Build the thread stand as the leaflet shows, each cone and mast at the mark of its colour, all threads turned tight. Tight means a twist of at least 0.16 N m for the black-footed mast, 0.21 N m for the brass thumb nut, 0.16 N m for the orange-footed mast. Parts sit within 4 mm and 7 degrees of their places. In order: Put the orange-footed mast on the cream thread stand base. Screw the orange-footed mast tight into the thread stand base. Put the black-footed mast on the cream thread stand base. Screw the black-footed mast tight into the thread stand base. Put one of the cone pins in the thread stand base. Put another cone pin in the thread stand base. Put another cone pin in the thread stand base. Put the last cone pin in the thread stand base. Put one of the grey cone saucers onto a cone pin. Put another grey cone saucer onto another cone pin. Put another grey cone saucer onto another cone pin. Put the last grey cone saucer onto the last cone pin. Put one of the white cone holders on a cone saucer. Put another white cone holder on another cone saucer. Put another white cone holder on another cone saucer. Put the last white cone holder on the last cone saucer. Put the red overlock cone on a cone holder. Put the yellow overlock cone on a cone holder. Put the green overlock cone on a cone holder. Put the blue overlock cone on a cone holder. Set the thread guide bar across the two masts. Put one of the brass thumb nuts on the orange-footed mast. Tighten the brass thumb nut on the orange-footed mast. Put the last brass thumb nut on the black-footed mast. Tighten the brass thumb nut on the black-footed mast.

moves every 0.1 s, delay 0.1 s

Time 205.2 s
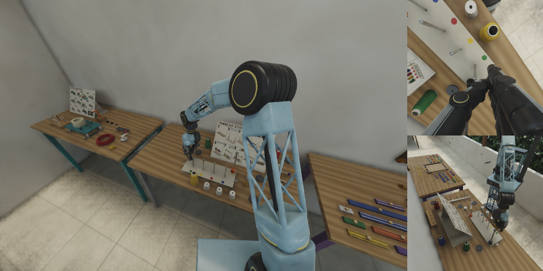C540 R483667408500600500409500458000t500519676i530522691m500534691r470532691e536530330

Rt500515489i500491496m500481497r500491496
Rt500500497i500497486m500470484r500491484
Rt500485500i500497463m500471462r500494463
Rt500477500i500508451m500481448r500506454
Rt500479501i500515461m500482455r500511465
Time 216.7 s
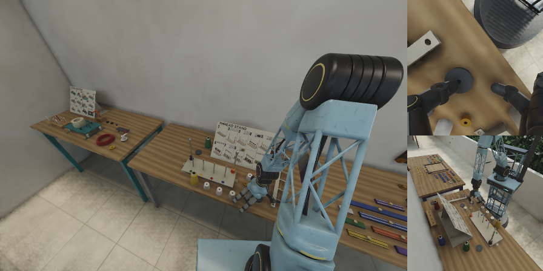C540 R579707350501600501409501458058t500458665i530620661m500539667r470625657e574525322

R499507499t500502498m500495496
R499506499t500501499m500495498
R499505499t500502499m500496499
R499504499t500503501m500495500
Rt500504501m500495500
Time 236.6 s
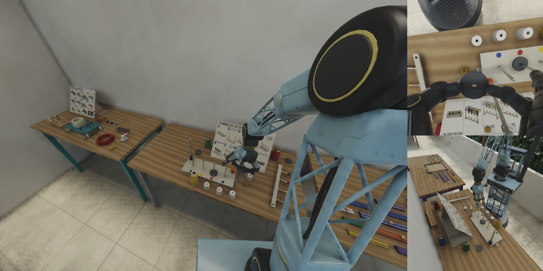C540 R558665375500600500418500557044t500463659i530609668m500531661r470610669e556511295

R484499527500528501500
R486505523500527500500
R489512517500527500500
R492517511501525500500
R497517506501519500500
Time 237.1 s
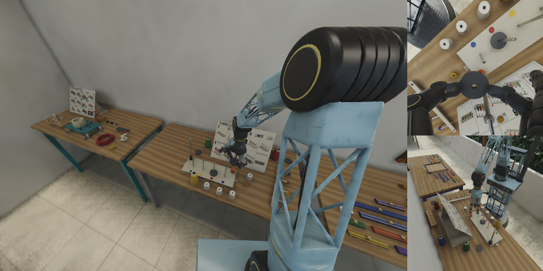C540 R549666388500600499458501591044t500463659i530609668m500531661r470610669e552515306

R499513502501512500500
R500507501
R500502500500501500500
R500500500500500500500
hold
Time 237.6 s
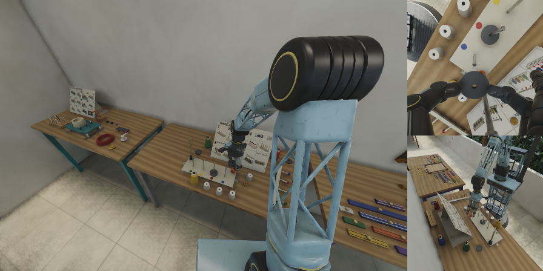C540 R548672390500600500477500597044t500463659i530609668m500531661r470610669e549518311

R499499499
R493500498
R487500496
R483501495
R481501495
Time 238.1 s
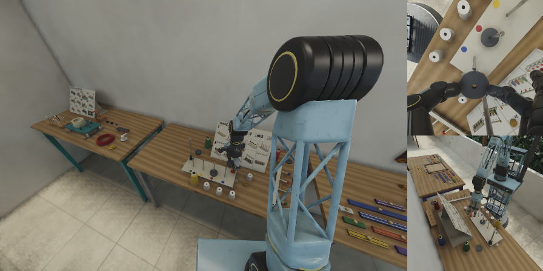C540 R545672389500600500477500597044t500463659i530609668m500531661r470610669e548517310

R485501496
R491500497
R496502499
R499505500
R500507500
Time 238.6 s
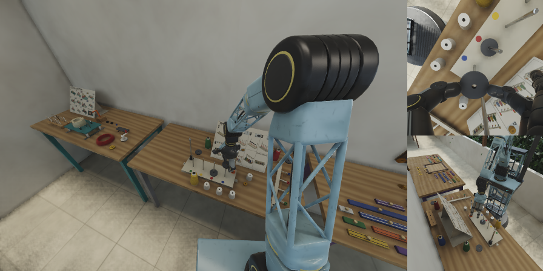C540 R539673388500600500477500597044t500463659i530609668m500531661r470610669e546517310

R500507500
R500504500
hold
hold
R500507499
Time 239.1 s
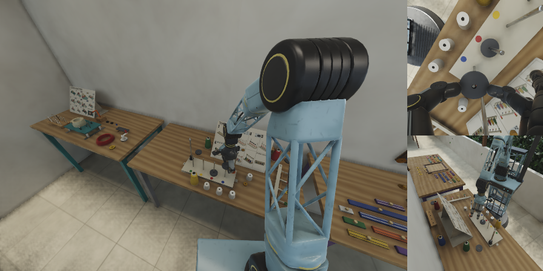C540 R539675388500600500477500597044t500463659i530609668m500531661r470610669e546518312

R500516500
R500527501
R500535500
R500539500e493517529
R500537500e494518528
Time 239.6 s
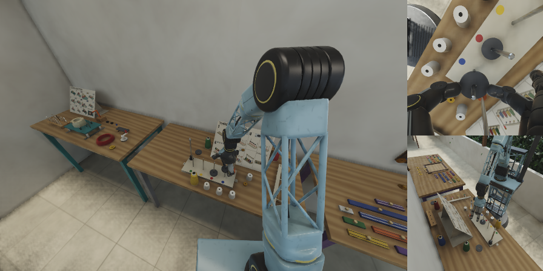C540 R539686387500600500477500597044t500463659i530609668m500531661r470610669e545523320

R500531500e497516523
R501523500e499513517
R500515500e499508511
R500510500e499505507
hold
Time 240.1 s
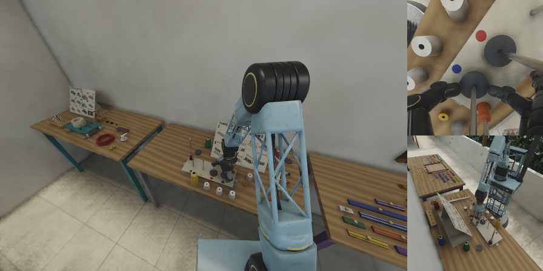C540 R539701387500600500477500597044t500463659i530609668m500531661r470610669e543531332

hold
R500500499
hold
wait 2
Rt500501500m500498499
Rt500501500m500499500
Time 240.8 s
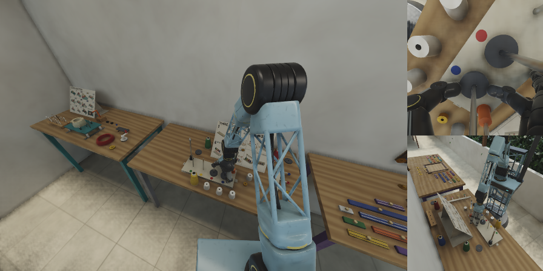C540 R539703387500600500477500597044t500463659i530609668m500531661r470610669e543531332

Rt500499501m500501500
hold
Rt500499502m500502500
Rt500495508i500507495m500507505r500507495
Rt500493510i500510493m500509508r500511492
Rt500496507i500510493m500507507r500512491
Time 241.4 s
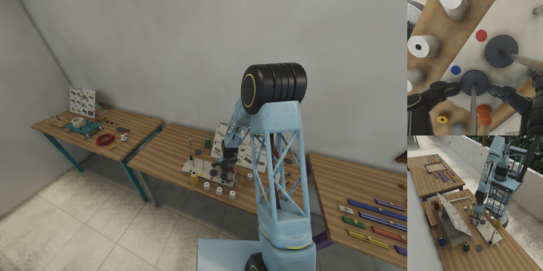C540 R539703388500600500477500597049t500461662i530610667m500534662r470611668e543531332

Rt500498502i500508495r500508493
Rt500498500i500506495r500505496
Rt500500498i500504497r500502498
Rt500502497r500505496
R500495500t500502498i500501499
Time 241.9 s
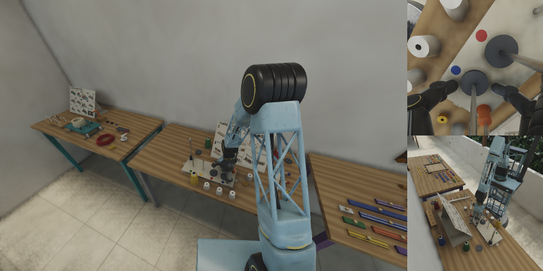C540 R539703387500600500477500597062t500456669i530624657m500541669r470622660e543531332

R500487500r500502498
R500475500
R500464500i500504497
R500457500
R500455500i500503497
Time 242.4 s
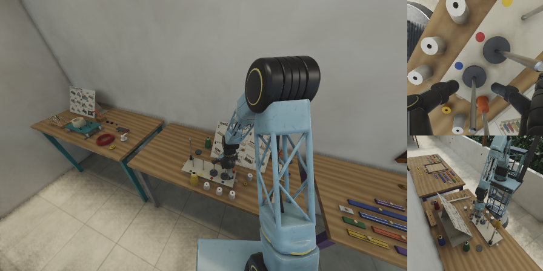C540 R539693387500600500477500597060t500457667i530622660m500541669r470624657e543526324

R500453500499507500500
R500449500499518500500
R500445500500527500500t500499502m500501502
R500442500500532500500
R502442500499535500500
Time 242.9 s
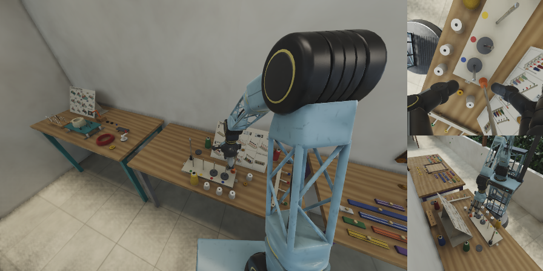C540 R539666387500600501501499600061t500457667i530625657m500541669r470624657e545515304

R505445500499536500500
R510452499499537500500
R516460498499537500500
R523470498499537500500
R529480498499537500500
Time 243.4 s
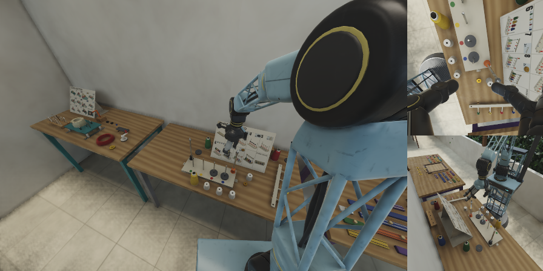C540 R543638387500600501563499578062t500456669i530625657m500542671r470624657e547509287

R536489498500537500500
R542499496500537500500
R547509495500536500500
R552517496499535500500
R554522496499534500500
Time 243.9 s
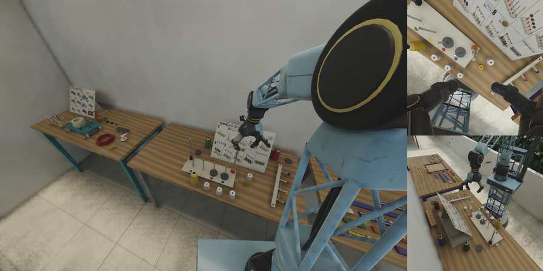C540 R566635385500600501599500512062t500456669i530625657m500542671r470624657e551508286

R555524496500534500500
R554525497500535499500
R554525501500535499500
R554525506500535499500
R554525509500535499500
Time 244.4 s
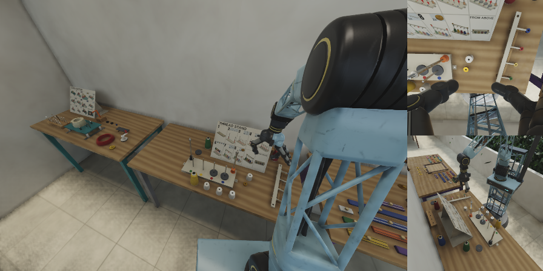C540 R595648384499600500586501448062t500456669i530625657m500542671r470624657e554513301

R553525512500535499500e504520545
R552526515501536499500
R550525519501534499500
R550525522500530499500
R548525526500521499500
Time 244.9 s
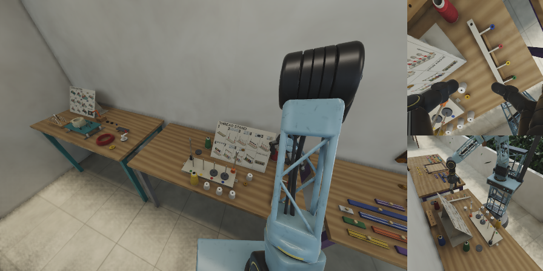C540 R621660391499600500541500409062t500456669i530625657m500542671r470624657e557523322

R546525529501510499500
R545524531
R544524533
R543524534
R542524534
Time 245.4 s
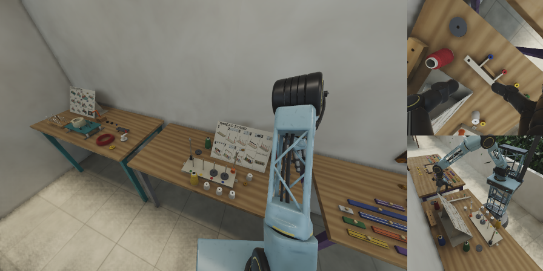C540 R646674406500600499522499402062t500456669i530625657m500542671r470624657e571543345

R541524534
R540526533
R533529527
R522532518
R510528510
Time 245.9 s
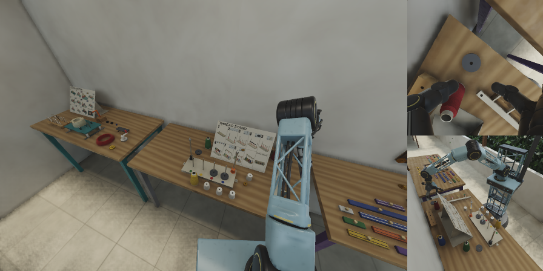C540 R668688423499600499522499402062t500456669i530625657m500542671r470624657e588566358

R503519504
R500510502
hold
hold
hold
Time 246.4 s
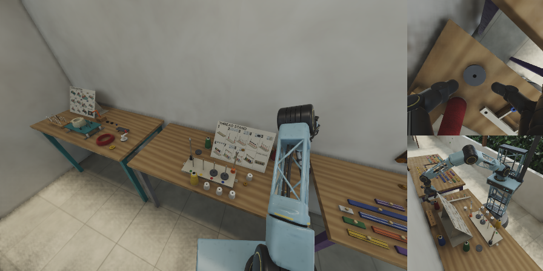C540 R671698426500600500522500403062t500456669i530625657m500542671r470624657e592573361

hold
hold
R500509500
R501517499
R501521499
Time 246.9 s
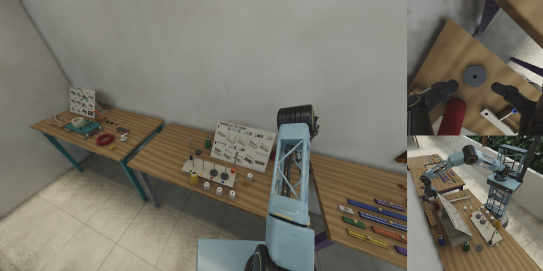C540 R671700426500600500522500403062t500456669i530625657m500542671r470624657e592573362

R500518500
R500514500
R500511500t500502497m500498497
R500506500t500506491m500495492
R500503500
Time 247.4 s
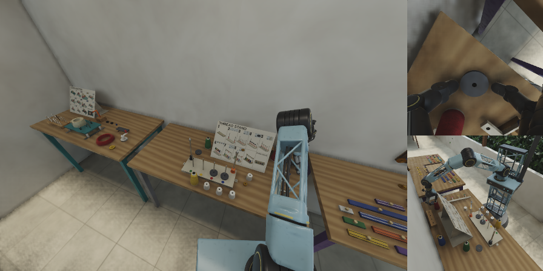C540 R671709426500600500523500403057t500459666i530625657m500539667r470624657e594579364

R500504500t500503494m500496493
R500504500m500495496
R500503500t500500499m500495498
R500502500t500501498m500496499
Rt500502499m500495500
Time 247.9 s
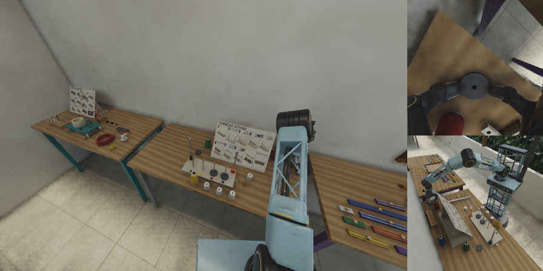C540 R671710426500600500522500403046t500463659i530625657m500532660r470624657e594579364

Rt500503500m500498500
Rt500501502i500499501m500496499
Rt500507500i500494505m500489495r500495504
Rt500511498i500493506m500482492r500493506
Rt500510497i500492506m500484493r500492506
Rt500511495i500492506m500483493r500492506
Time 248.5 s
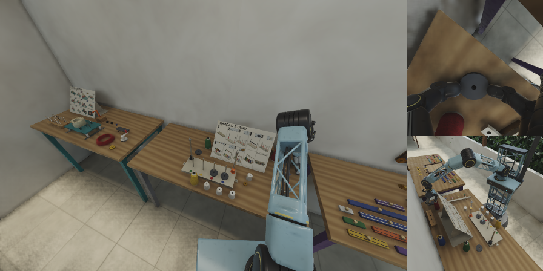C540 R671710426500600501523500403044t500463659i530620660m500531660r470621660e594580364

Rt500512495i500492506m500482493r500492506
Ri500492505r500492505
R500498499t500509497i500492505m500486495r500492505
R500495500t500507497i500492505m500489496r500492505
R499490500t500505497i500492505m500491497r500492505
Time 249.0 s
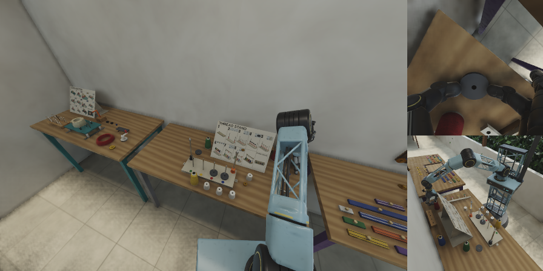C540 R671710426500600500523500403044t500463659i530607670m500531660r470609669e594579364

R500484500t500504498i500492505m500493498r500492505
R500471500i500493504m500494498r500492504
R501457500t500503498i500496502m500495498
R500447499t500503499i500499500m500496499r500498501
R499442499i500503498r500503499
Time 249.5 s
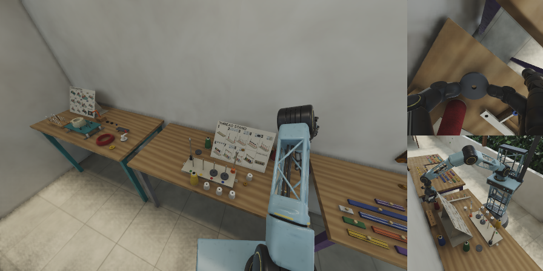C540 R671694426500600501522501403044t500463659i530597675m500531660r470598675e591569359

R495441499i500506497r500505497
R490441497t500502499i500506497r500505497
R481445494i500506497m500497499r500505497
R472450491i500505497r500505497
R462458489i500504497r500504498
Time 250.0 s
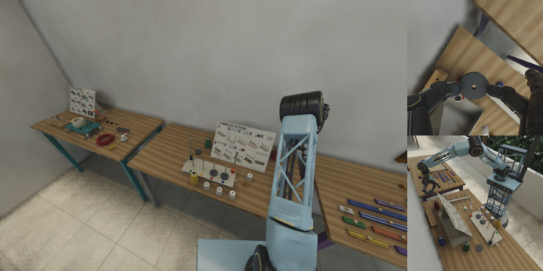C540 R666666424500600501522501403044t500463659i530604672m500531661r470604672e584556352

R454467487499498501500i500503498r500503498
R451478485499489501500r500503499
R450486484499480500500i500502499r500502499
R448492484499474500500
R444494484499472500500i500501499r500501499
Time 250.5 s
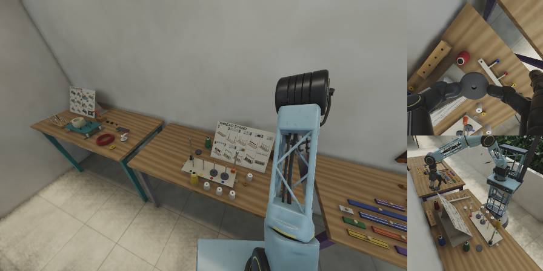C540 R643650417500600501537501407044t500463659i530609669m500531661r470610669e568537339

R443495484499472500500
R443495485499472500500
R444495487499472501500
R443495488499472501500
R444495489499473500500
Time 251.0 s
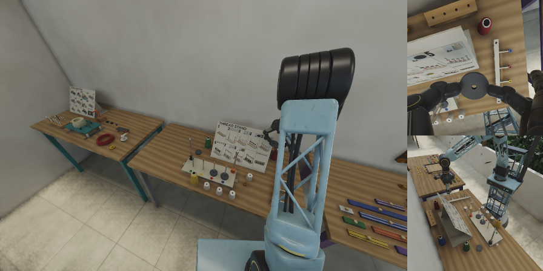C540 R613647409500600501579500439044t500463659i530610668m500531661r470610668e557524322

R443495490499473500500
R443495492499472501500
R443495493500472501500
R443495495500472501500
R443495496500473500500
